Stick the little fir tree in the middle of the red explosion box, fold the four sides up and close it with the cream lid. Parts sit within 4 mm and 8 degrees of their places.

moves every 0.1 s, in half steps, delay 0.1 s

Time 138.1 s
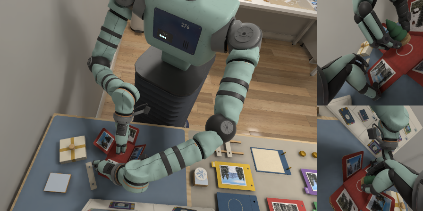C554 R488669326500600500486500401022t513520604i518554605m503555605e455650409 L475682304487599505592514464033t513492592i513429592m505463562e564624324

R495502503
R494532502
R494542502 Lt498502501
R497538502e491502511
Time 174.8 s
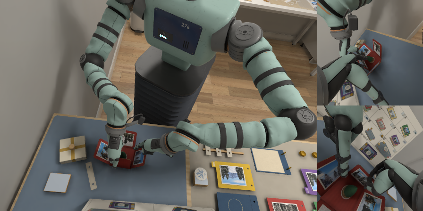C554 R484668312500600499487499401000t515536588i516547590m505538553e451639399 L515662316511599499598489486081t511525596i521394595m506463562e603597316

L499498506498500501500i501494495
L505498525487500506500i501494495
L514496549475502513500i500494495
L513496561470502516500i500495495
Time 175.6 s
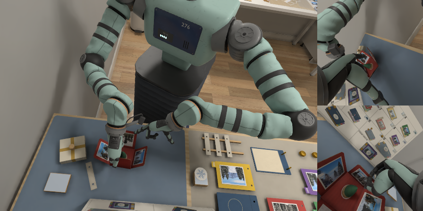C554 R484668312500600499487499401000t515536588i516547590m505538553e451639399 L516662331498596472599498486081t511525596i521385588m506463562e608604318

L466510563466500507500i501495494
L461514556466500507500
L455520548465500505500i500496494
L447532532465500505500
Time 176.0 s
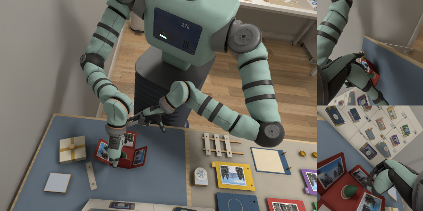C554 R484668312500600499487499401000t515536588i516547590m505538553e451639399 L509665343493585448599500486081t511525596i523380583m506463562e596621320

L440544515465500505500i500498497
L440548500466500504500
L446546489471502503500e446520520
L461534471482502503500e467494501
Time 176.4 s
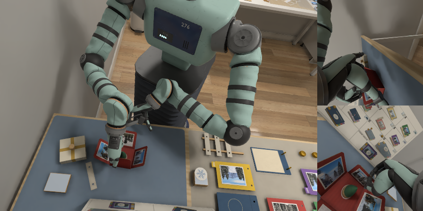C554 R484668312500600499487499401000t515536588i516547590m505538553e451639399 L495675345490567426599500487081t511525596i522380582m506463562e578637329

L474520452491500501500e486480487
L485512447e499472481
L491506448
L495500455
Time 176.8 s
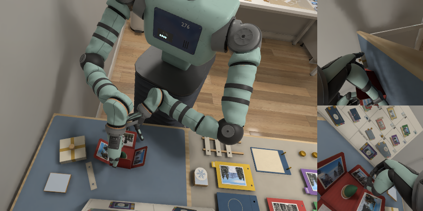C554 R484668312500600499487499401000t515536588i516547590m505538553e451639399 L489679335490561422599500487081t511525596i522380582m506463562e576632326

L497498463
L497498463
L496498466
L498498480t500499501
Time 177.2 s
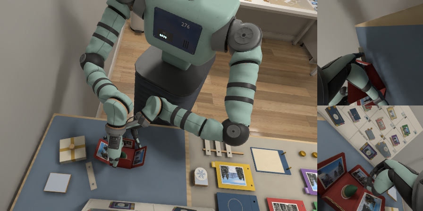C554 R484668312500600499487499401000t515536588i516547590m505538553e451639399 L488679327489562422599500487081t512525596i522380582m506463562e578628323

L500496493t500498502
L499496498t500496503
Lt500499501
Lt499505497
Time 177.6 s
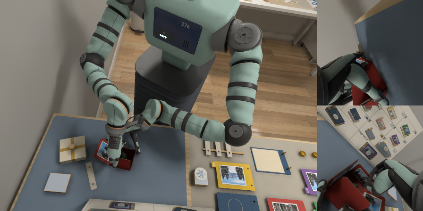C554 R484668312500600499487499401000t516536589i516547590m505538553e451639399 L488679325490562422599500487081t513518600i522380582m506463562e578627323

Lt499507496
L500498500500502500500t499507496
L502498499500506500500
L506498498500508500500t500501499
